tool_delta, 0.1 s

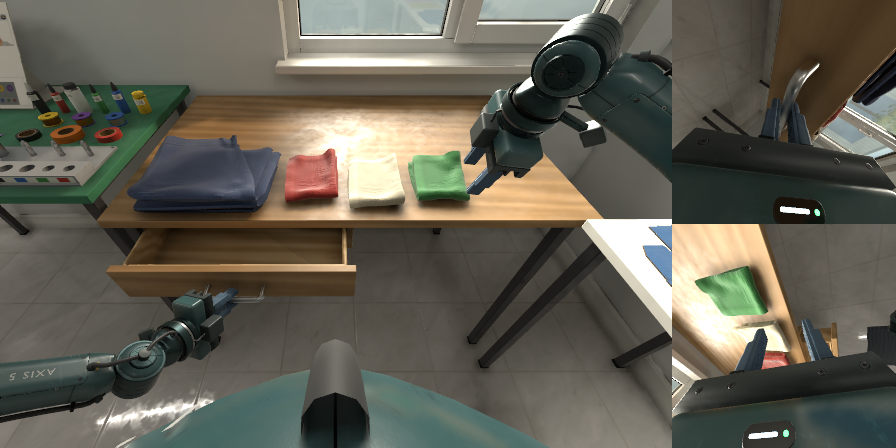R 231 289 401, -6 94 35, -10 34 -94, 50. L -220 549 317, 34 45 82, -1 -88 48, 12. Base. Head 0 46. Camera 1228, 0 72 70, 100 0 0

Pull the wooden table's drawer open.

R500500500 L498496495500500500494 B500500500
